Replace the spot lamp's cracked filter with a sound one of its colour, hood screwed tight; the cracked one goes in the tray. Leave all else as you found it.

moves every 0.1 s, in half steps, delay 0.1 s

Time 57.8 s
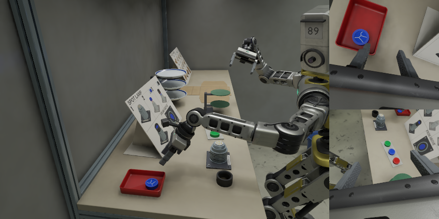C523 R601580567458554427410465525110e663608626 L493632441441581506512501599059e591597408

L565492595500516494500e504492498
L565494595498516496503e497490503
L565496595498516496500
L564498592500516494500
L564498592501516496500
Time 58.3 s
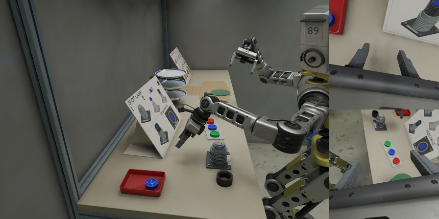C523 R601580567458554427410465525110e663608626 L510630465445583513526502597062e591595408

L565498595500516497500
L563502593500516497500
L564504592500516497500e474486533
L564506592500514497500
L564506592500516497500
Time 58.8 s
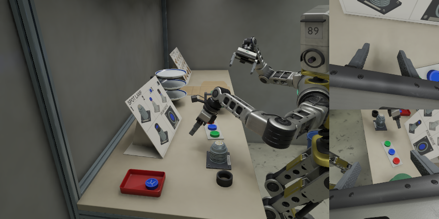C523 R601580567458554427410465525110e663608626 L528630490450584520539502592062e585594414

L564512592500516497500
L564512592501516499500
L564512592501516499500
L562514589501516499500e469494564
L556524581501514499500e473496563
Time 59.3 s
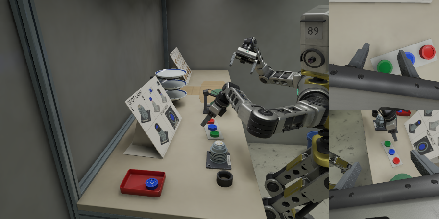C523 R601580567458554427410465525110e663608626 L546632514454585527552501585062e577592428

L547532567501512499500e479504557
L531534543
L513530521
L503518506
L501508501500502500500
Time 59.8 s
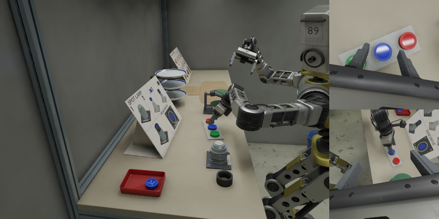C523 R601580568458554427410465525110e663608626 L556640529457585531558500581062e572593440

L500500500
hold
L499500499
L499508499
L499516501
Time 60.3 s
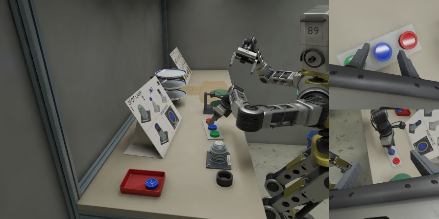C523 R601580568458554427410465525110e663608626 L556641529457585531559500581062e572594440

L497524503
L496528502
L497526500
L499518501501500501500
L500510500
